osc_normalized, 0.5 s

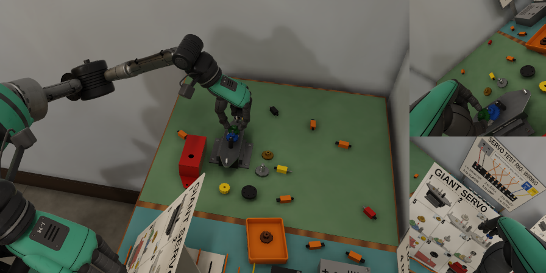R 486 -104 1053, 0 0 -100, 100 0 0, 96, tips 15 -12 123, 21 106 124, 4 106 125, -13 107 122, -28 104 102. L 620 407 879, 5 0 -100, -100 -1 -5, 9, tips 15 -29 124, 15 -62 126, 6 -44 66, -10 -42 59, -22 -40 54. Base. Camera 727 -358 1645, -16 67 -72, 98 22 -1

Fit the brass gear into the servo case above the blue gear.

[0.000, 0.000, 0.000, 0.000, 0.000, 0.000, -1.00, 0.000, 0.000, 0.000, 0.000, 0.000, 0.000, 0.000, 0.000, 0.000, 0.000, 0.000, 0.000, 0.000, 0.000, 0.000, 0.053, -0.009, 0.116, 0.000, 0.000, 0.000, 0.84, 0.000, 0.000, 0.000, -0.001, -0.006, 0.000, 0.001, -0.006, 0.026, 0.001, 0.013, 0.030, 0.006, 0.008, 0.018, 0.000, 0.000, 0.000]
